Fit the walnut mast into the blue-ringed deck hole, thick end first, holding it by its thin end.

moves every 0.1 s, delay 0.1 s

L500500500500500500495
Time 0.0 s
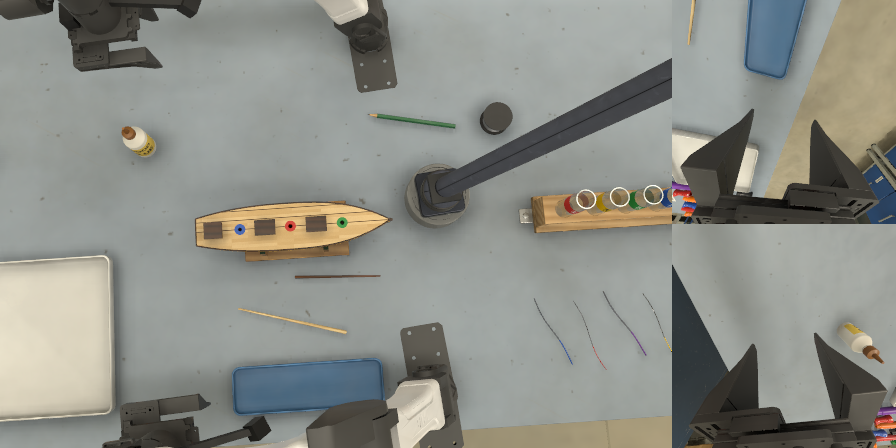C583 R428724350502600499516499401075 L451726205501600501516501401075

L505500504500508500500
L513500511500520500495
L522500518500532500500
L529498524500542501495
L530495527500548503500
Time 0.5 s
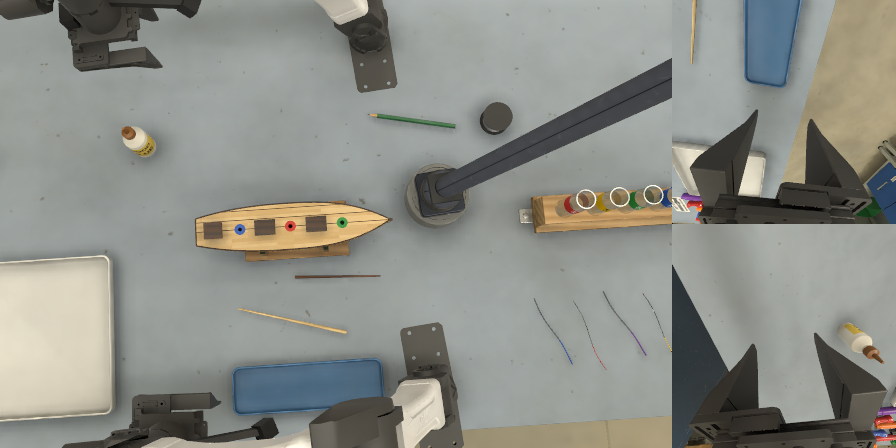C583 R428724350502600499516499401075 L455728208504600502502502400060

L529494526500550504495
L529497526500551504500
L530500526500552503494
L531502527500552503500
L532503527500551503495
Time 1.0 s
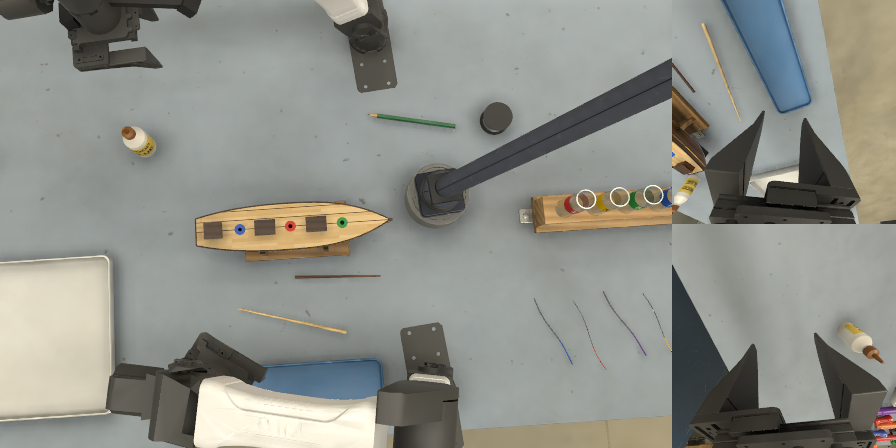C583 R428724350502600499516499401075 L468727219503600501448503415049

L532503527500551503500
L532505528500551503495
L532506528500551503500
L532507528500550502495
L531506527500549502500
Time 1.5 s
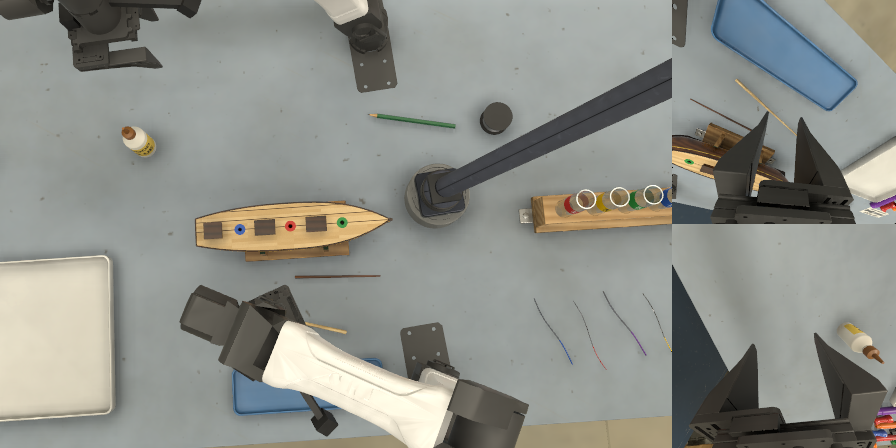C583 R428724350502600499516499401075 L482729231503600500409503460034

L530505527500549502495
L529505527500548502500
L529506527500549502495
L529508527500549502500
L528509525500548502497
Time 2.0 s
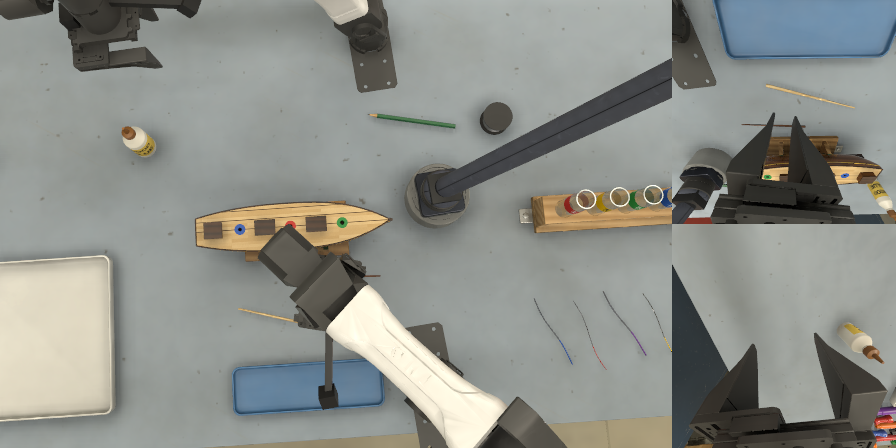C583 R428724350502600499516499401075 L494731242502600500402502518024

L527510524501548502500
L525511524501548502500
L524512524501548502500
L522512524501549502500
L520512524501549502500
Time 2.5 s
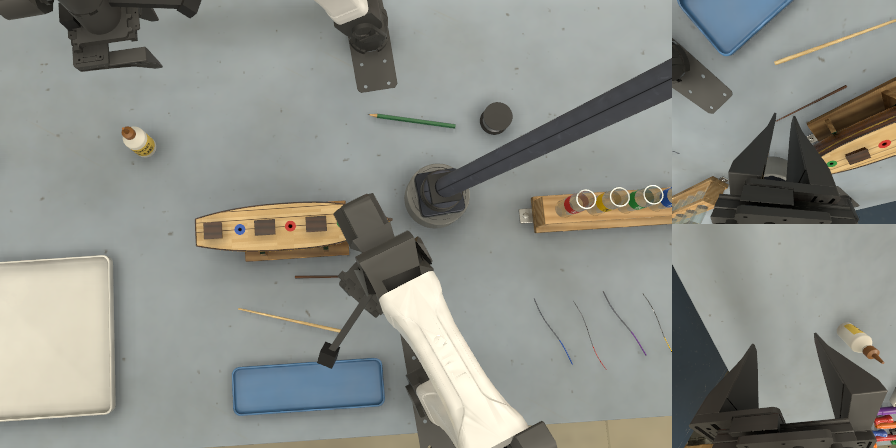C583 R428724350502600499516499401075 L506734251502600499427502568021

L518512523501549502500
L515512522501549502500
L513512520501550501500
L512516518501544501500
L512521516502534501500
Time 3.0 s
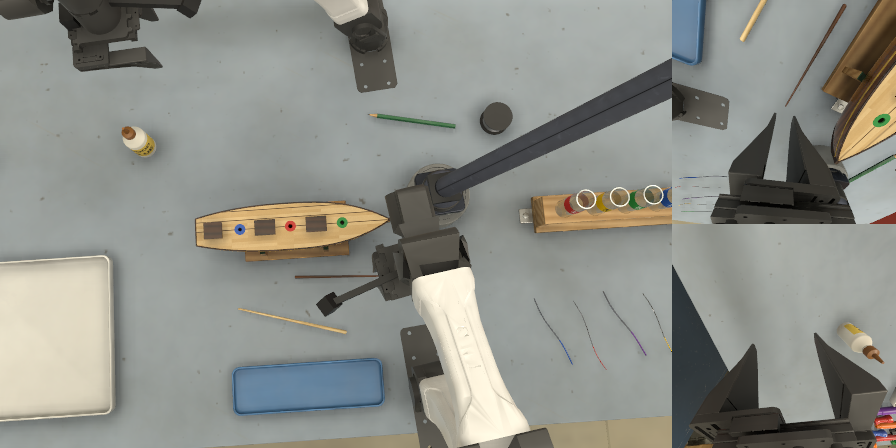C583 R428724350502600499516499401075 L513739258501600499474502597021

L510520513502523501500
L506516510
hold
hold
L499504503500502501494
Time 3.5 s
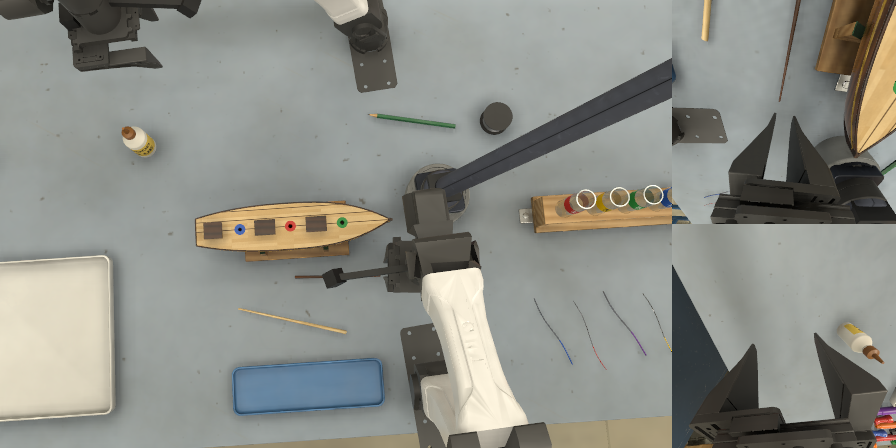C583 R428724350502600499516499401075 L516743262501600500497500600021

L493507497499501501500
L486510493499500501500
L482517491499499501500
L482523491499499502500
L487526495
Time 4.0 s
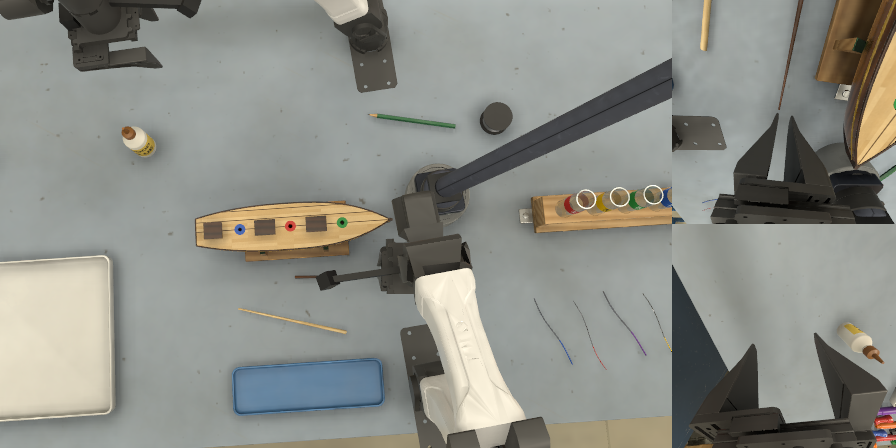C583 R428724350502600499516499401075 L513746260501600500495500600015

L492526499
L495520501
hold
L496512503502501501485
hold
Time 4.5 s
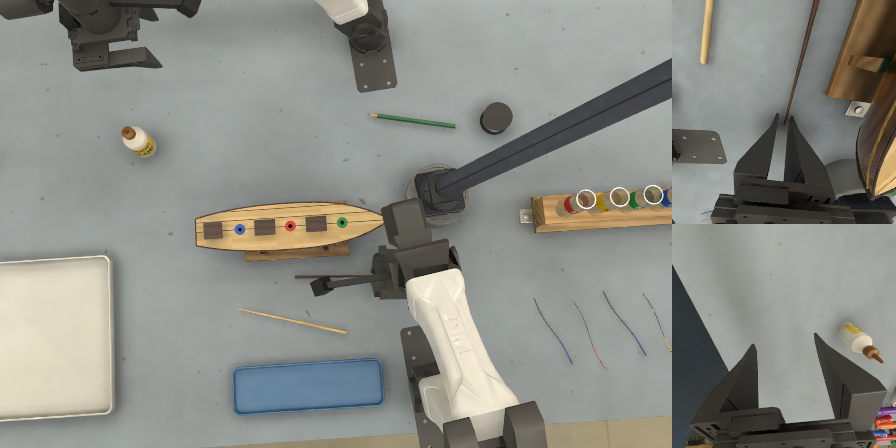C583 R428724350502600499516499401075 L512750259500600499495501600014

hold
hold
hold
hold
L499512500500501500500
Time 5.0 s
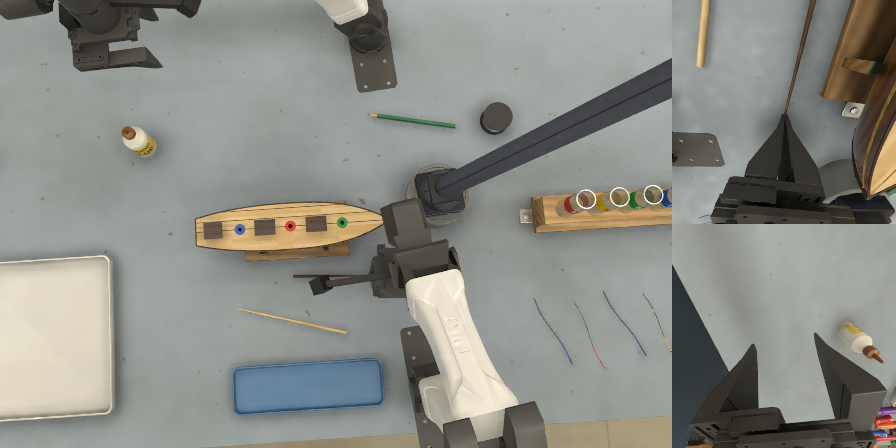C583 R428724350502600499516499401075 L511750260499600500495500600001

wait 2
R507494491499497504500 L509494488495501494500
R513488482497493507500 L517476481493500488500
R522481470496488512500 L517457489498495484500
R527473460494484517500 L511438505507490483500
R528471453492482521500 L503429521516486484500
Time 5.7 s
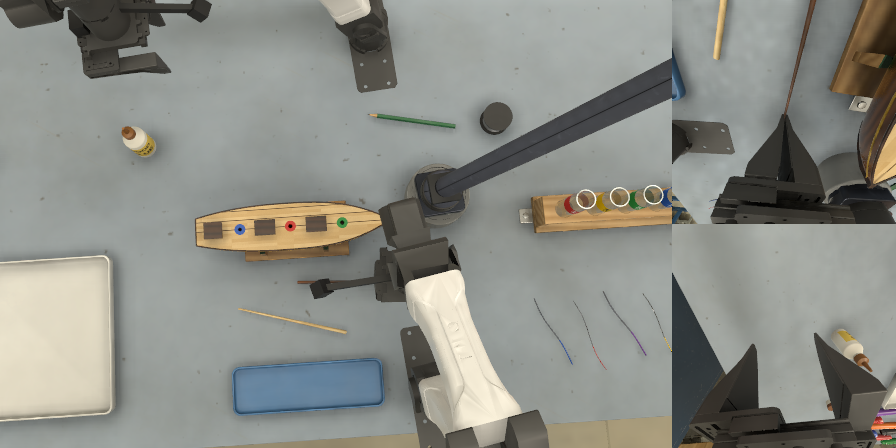C583 R432723346499600498521498402075 L513745257506600497494503600001

R528475452491482521500 L498431527520484484500
R527482452491482521500 L496437526520483483500
R526489452491482520500 L494442525520482482500
R526493451491482521500 L492446525520482482500
R525495453491484520500 L490451526520482482500
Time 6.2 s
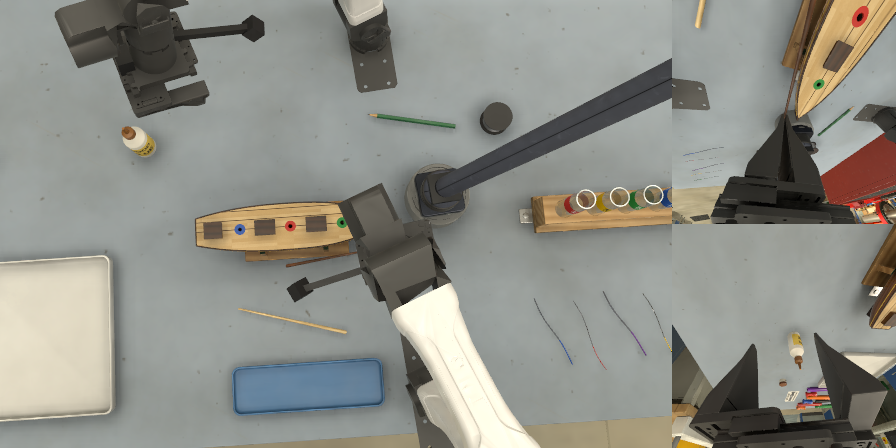C583 R445715329479597487545498411075 L508721268518595525472480594001

R520496458492489517500 L487456526519482481500
R513497466 L485459526519482481500
R505498477 L482461526520482481500
R499499487 L480461526520482482500
R498499495499503504500 L478462525521482483500
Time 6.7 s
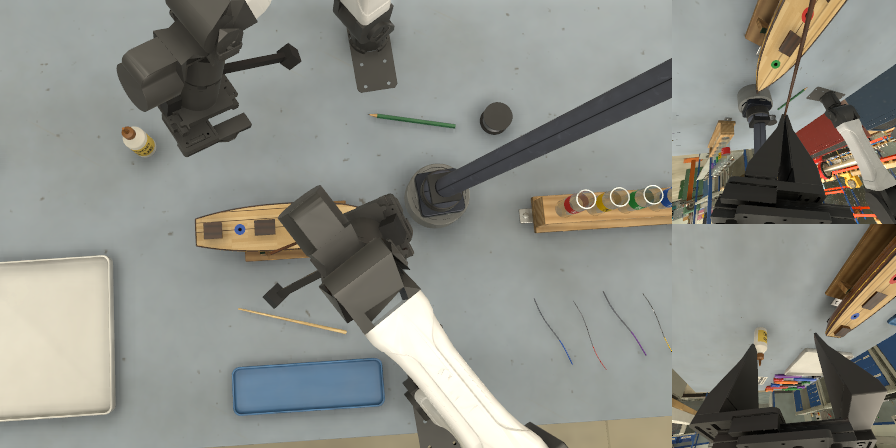C583 R453714315468592476558499419075 L500705276525583551448467579001

L475463524522482483500
L472464523523482484500
L470465521523482484500
L468465520524482485500
R500500500 L466465520524483486500
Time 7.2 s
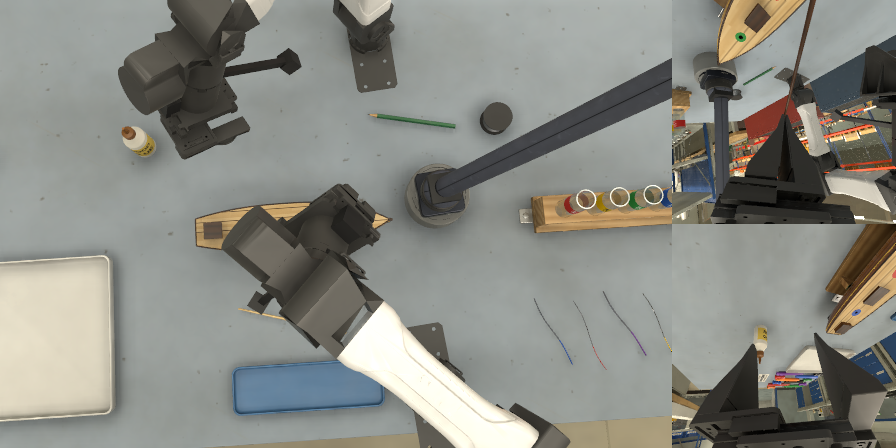C583 R452714315466591476557499418075 L490695282523565573426464556001

L464466518524483486500
L463467516524483487500
L462469512524483487500
L463472509524483487500
L465476504524484487500
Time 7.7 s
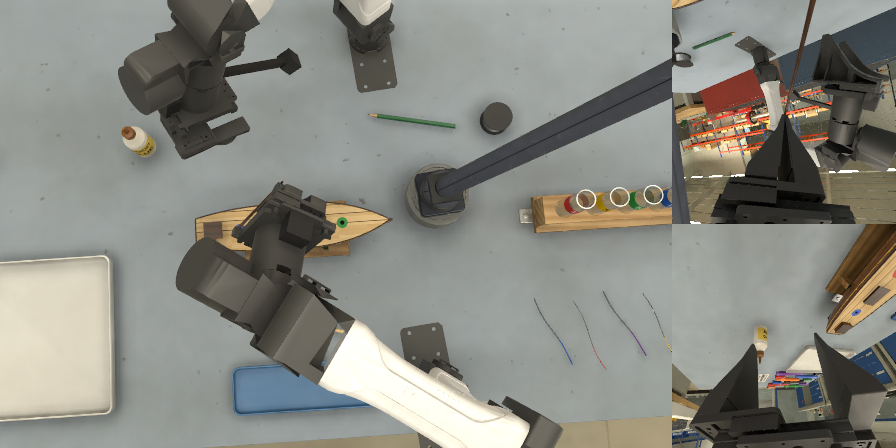C583 R452714315466591476557499418075 L477685285513542590411464529001

L468475501524484488500
L470472498525484490500
L474470496525485491500
L477473493525485491500
L480479490524486491500
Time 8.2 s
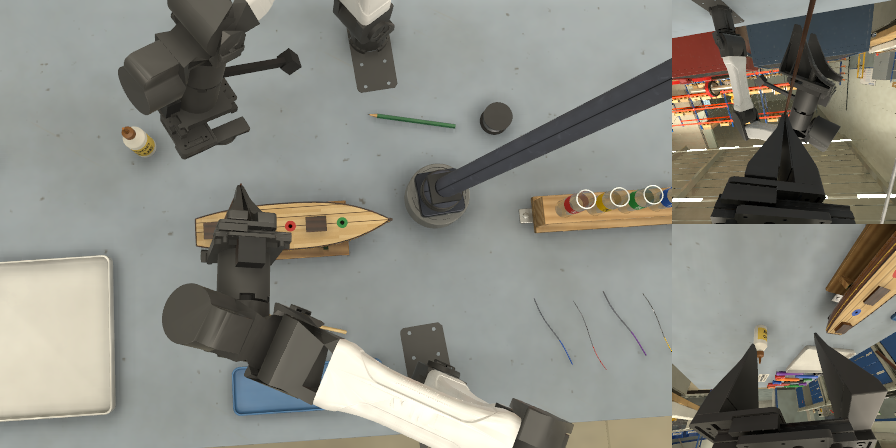C583 R452714315466591476557499418075 L466683284496519598403477501001

L484493487522486491500
L489507485518488490500
L493520485512490489500
L496525488508493489500
L497517492505495493500
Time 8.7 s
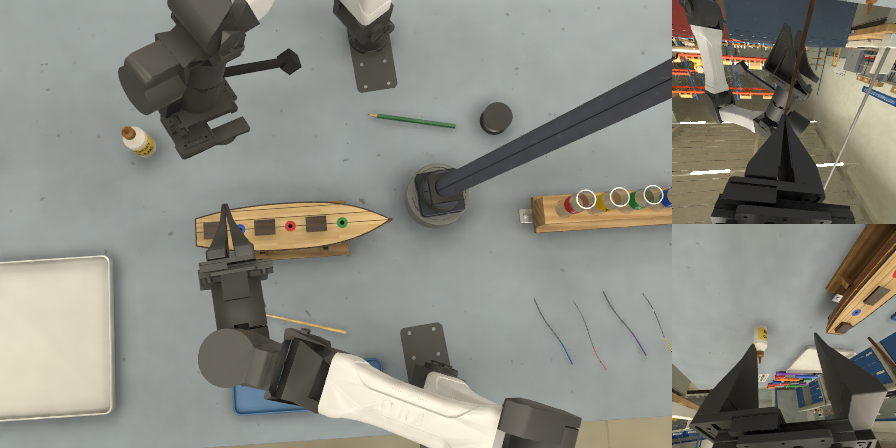C583 R452714315466591476557499418075 L461689279482502598402495482001

L497510495
hold
hold
hold
hold
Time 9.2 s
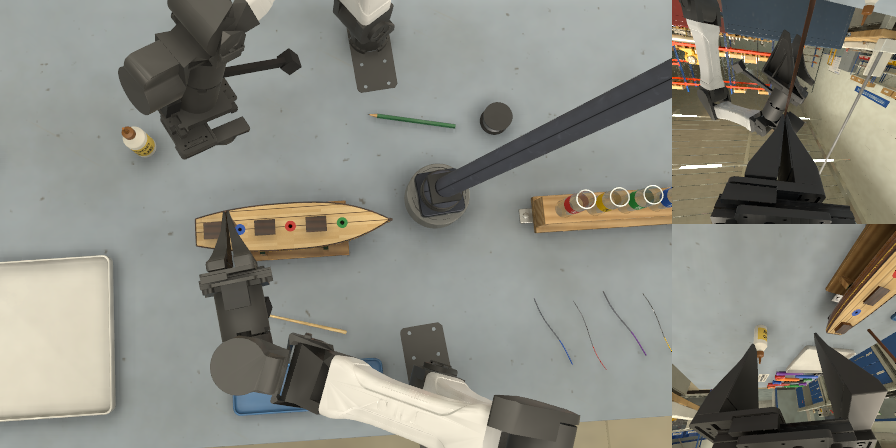C583 R452714315466591476557499418075 L461691278480500598402499480001

L495512499501497498500
L493519499501496498500
L493526499501495496500
L494530498500496495500
L496525498500497496500
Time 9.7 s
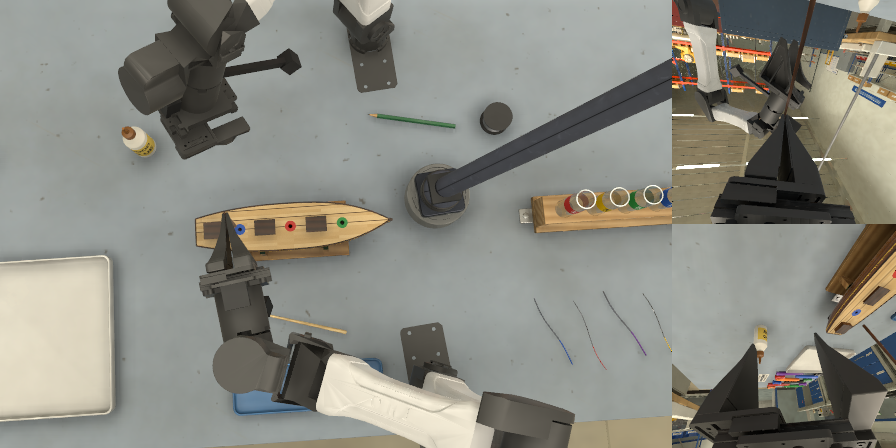C583 R452714315466591476557499418075 L460695278478500598402501478001

L497519499500497497500
L498513499
hold
hold
hold
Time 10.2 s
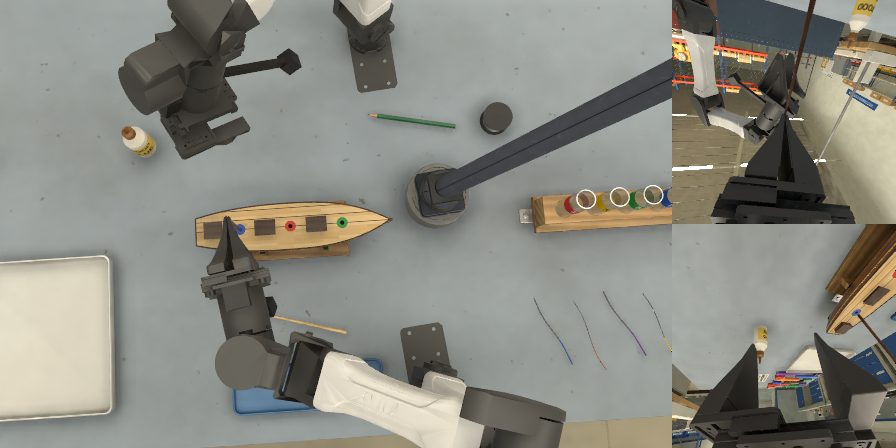C583 R452714315466591476557499418075 L460700278476501597403503476001

L499505499500499498500
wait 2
L498508500
L497511500499500496500
L497516500499500495500
L496518500499500494500
L497515500499500495500
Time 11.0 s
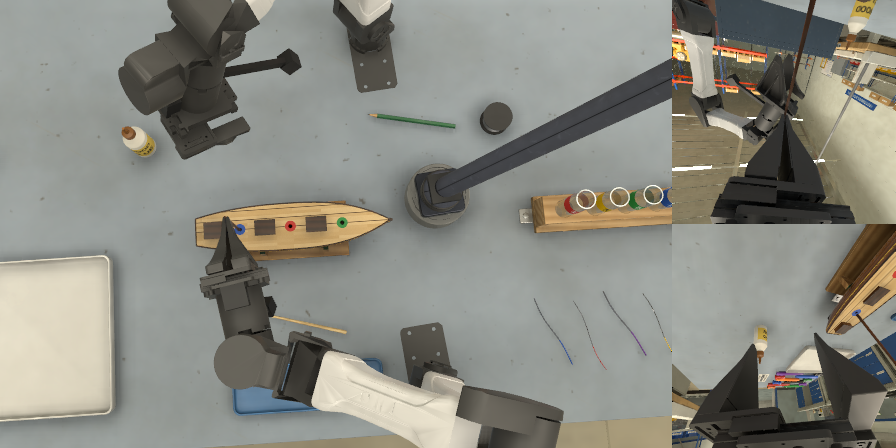C583 R452714315466591476557499418075 L459701278476501597403504476001

hold
hold
hold
L499505500500500501508
L499506500500500504500
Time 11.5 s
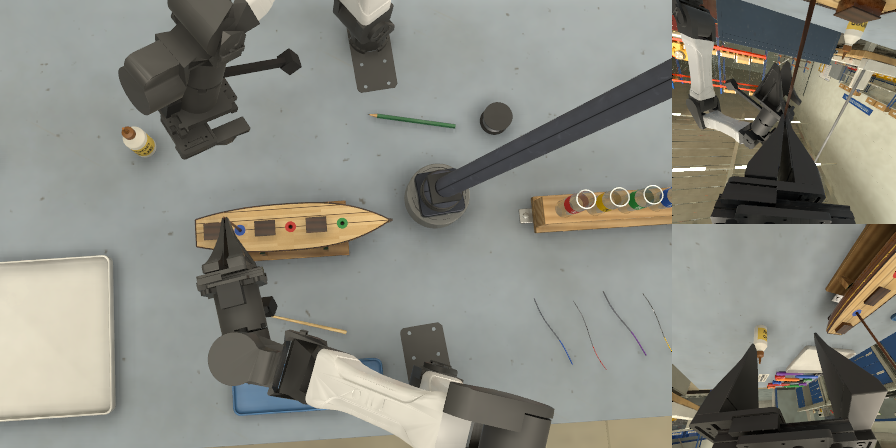C583 R452714315466591476557499418075 L458704278476503597403507476001

L499509500
L500511500500500503500
L499513500
L499513500499500501500
L500513499499500500500
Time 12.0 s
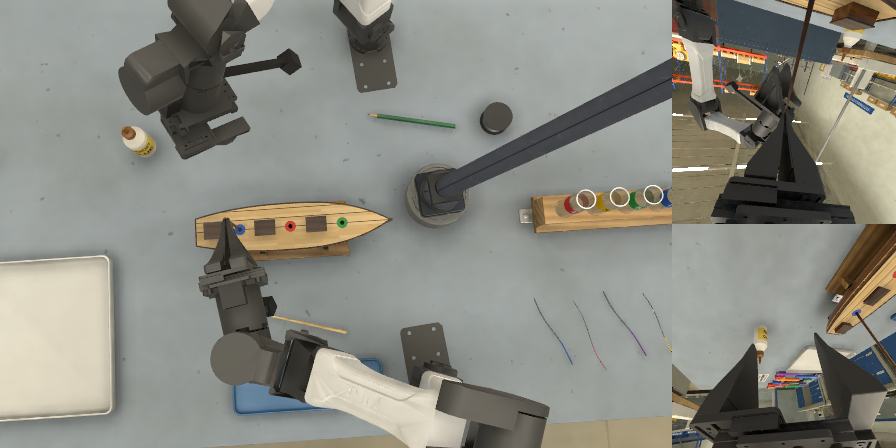C583 R452714315466591476557499418075 L458706278477502597403506476002

L501513499499499499500
L501512499
L501512499499499499500
hold
hold
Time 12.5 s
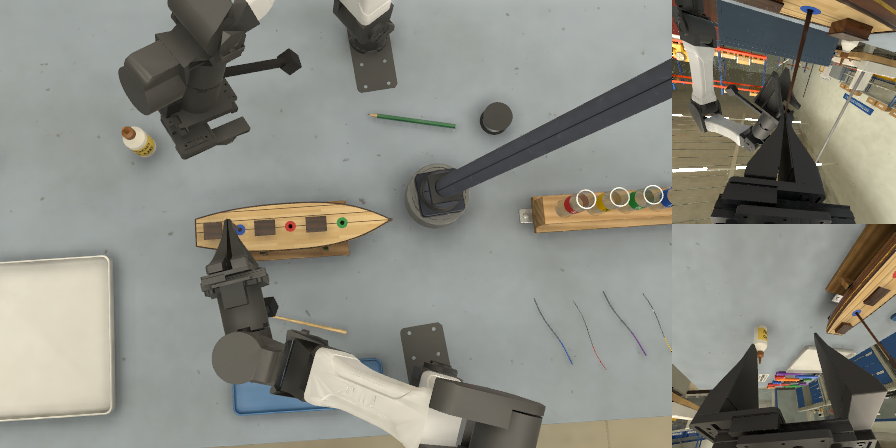C583 R452714315466591476557499418075 L459708278477503597403506476002

L500505500499500499521
L500500498500500500538
L503497490
L506493480500500500526
L509485469
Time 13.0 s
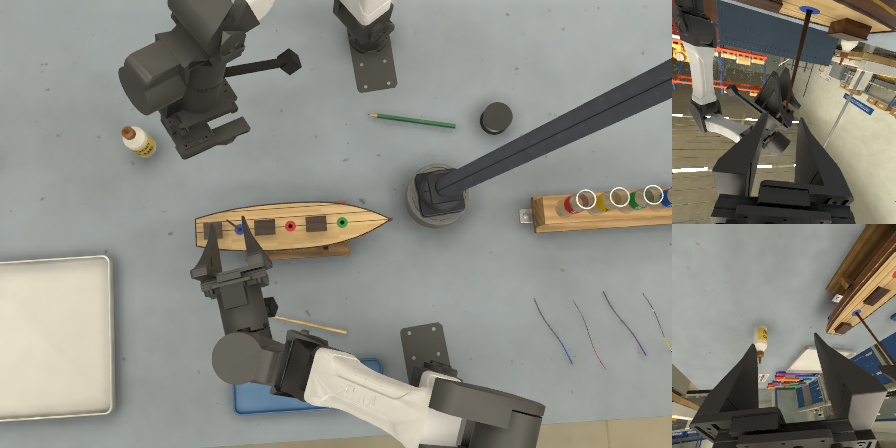C583 R452714315466591476557499418075 L458708278476503597403506476051

L513477463500501500517
L516475466
L516477473
L513484484
hold
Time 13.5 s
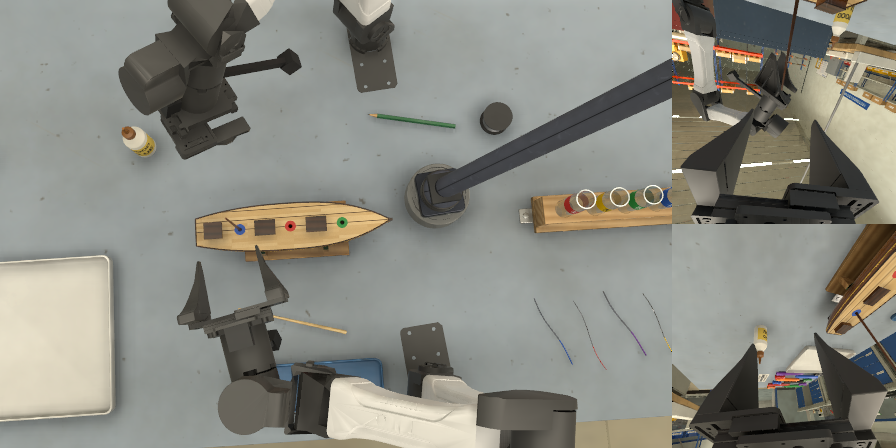C583 R452714315466591476557499418075 L460700265473502596404505473075

hold
L504496499
hold
hold
hold
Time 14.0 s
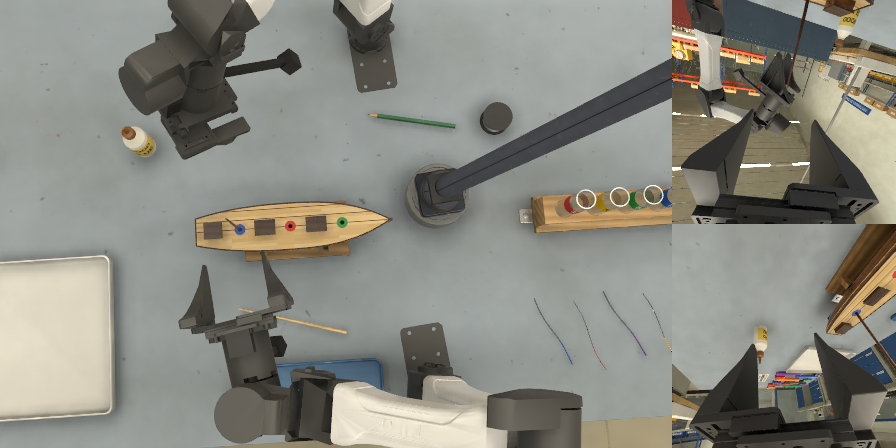C583 R452714315466591476557499418075 L462700264476503597403508476075

L500493499500500502500
hold
hold
hold
hold
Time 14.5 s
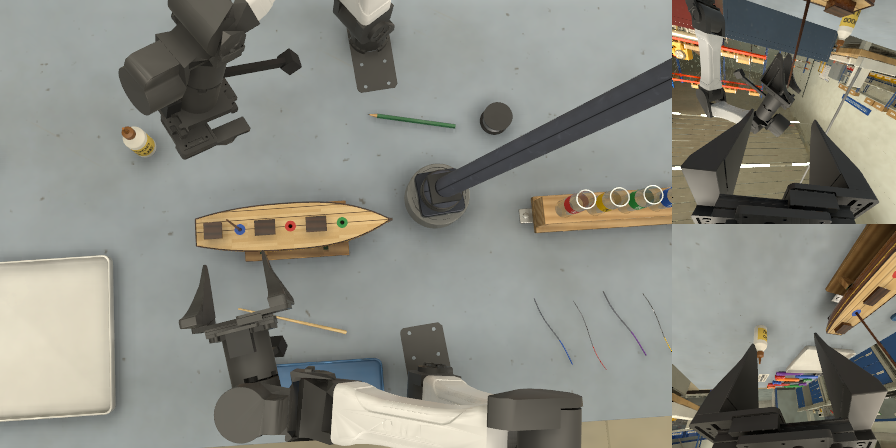C583 R452714315466591476557499418075 L462700264476503597403508476075

hold
hold
hold
hold
hold
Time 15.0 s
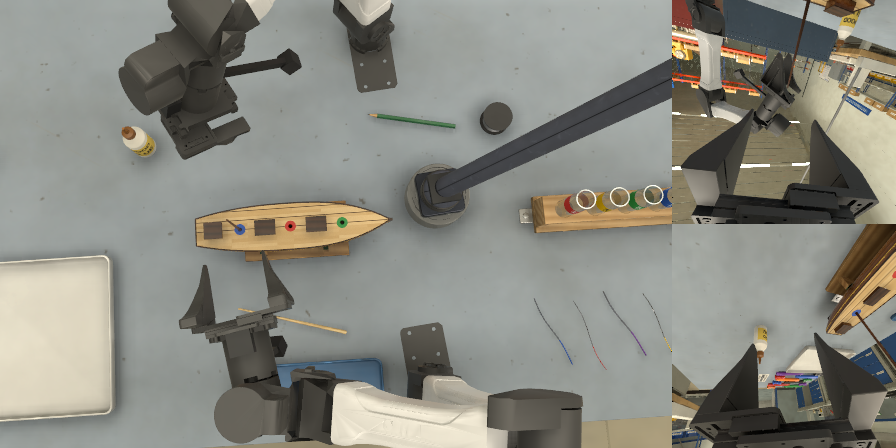C583 R452714315466591476557499418075 L462700264476503597403508476075

done
